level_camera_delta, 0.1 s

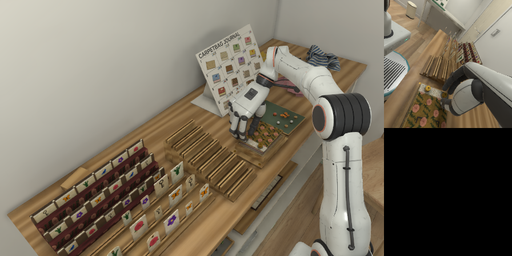R 182 746 838, -2 100 1, -80 0 -60, 22, tips 21 45 177, 34 88 178, 9 88 178, -14 57 94, -30 56 84. Base. Camera 1634, -2 65 76, 100 3 0

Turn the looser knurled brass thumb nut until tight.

R499501500498493498501t500500499m500500500r500500500l500500500 B500500500
